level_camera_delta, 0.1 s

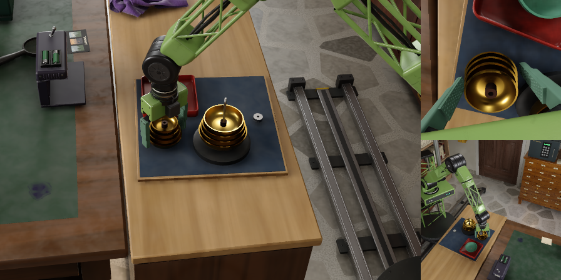R -55 1293 1273, 0 100 0, 78 0 63, 104. Camera 1332, 4 72 70, 100 -5 0

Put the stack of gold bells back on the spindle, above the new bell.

R500500500500500500479
